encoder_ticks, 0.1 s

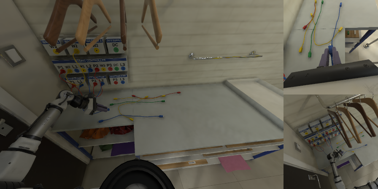R joints -89 84 87 97 -127 -77 71, 682 190 113, 18 -68 -71, -97 -25 0, 12. Torso joints 568. Base. Camera 253 -9 607, 74 -8 -67, -11 -99 0
1035,3007,3043,3155,606,1176,2861,12,568,0,0,2048

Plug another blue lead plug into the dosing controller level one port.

968,3045,3012,3159,600,1230,2762,8,569,0,0,2048
